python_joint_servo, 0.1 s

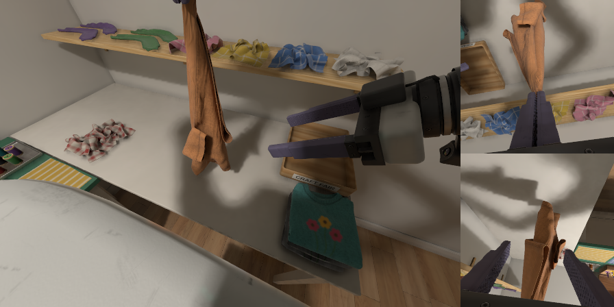R joints 95 47 -74 124 -78 53 -4, 393 22 1076, 17 75 -64, -99 15 -8, 86. L joints 159 46 -101 104 -63 100 57, 391 216 1270, 53 2 -85, 0 100 2, 2. Torso joints 315. Base. Head 24 49. Camera 141 32 1280, 60 26 -76, 41 -91 0
right.servo_j([1.656, 0.815, -1.300, 2.157, -1.358, 0.931, -0.066])
right.gripper.move(0.086)
left.servo_j([2.770, 0.807, -1.770, 1.820, -1.092, 1.740, 0.999])
left.gripper.move(0.002)
torso.move(0.315)
base.move(0.000, 0.000, 0.000)
head.move(0.418, 0.860)

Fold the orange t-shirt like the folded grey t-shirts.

right.servo_j([1.666, 0.822, -1.309, 2.193, -1.425, 0.886, 0.081])
right.gripper.move(0.090)
left.servo_j([2.771, 0.798, -1.774, 1.817, -1.089, 1.737, 1.042])
left.gripper.move(0.000)
